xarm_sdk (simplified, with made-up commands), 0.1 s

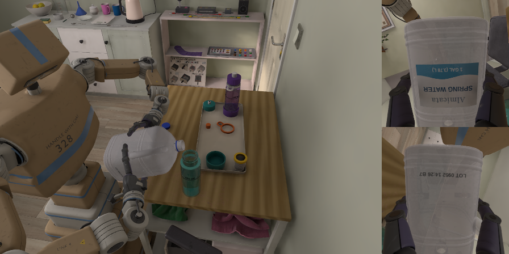R 371 -89 208, -30 95 -7, -30 -3 95, 126, tips 0 -78 144, 0 66 148. L 364 -19 206, -10 -99 -6, 30 3 -95, 126, tips 0 77 145, 0 -69 147. Base. Camera 658 -609 847, -13 74 -66, 99 15 -3
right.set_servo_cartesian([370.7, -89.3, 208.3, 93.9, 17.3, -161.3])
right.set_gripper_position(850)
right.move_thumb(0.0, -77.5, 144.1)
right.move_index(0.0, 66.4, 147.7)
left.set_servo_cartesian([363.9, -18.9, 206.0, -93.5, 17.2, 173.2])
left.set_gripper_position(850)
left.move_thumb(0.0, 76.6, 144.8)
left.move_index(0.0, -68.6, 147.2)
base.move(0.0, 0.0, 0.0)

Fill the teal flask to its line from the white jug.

right.set_servo_cartesian([370.6, -89.3, 209.4, 94.4, 17.3, -161.3])
right.set_gripper_position(758)
right.move_thumb(0.0, -40.9, 151.2)
right.move_index(0.0, 20.2, 148.6)
left.set_servo_cartesian([364.1, -19.0, 207.2, -94.0, 17.2, 173.2])
left.set_gripper_position(766)
left.move_thumb(0.0, 42.2, 152.0)
left.move_index(0.0, -21.9, 149.0)
base.move(0.0, -0.1, 0.0)
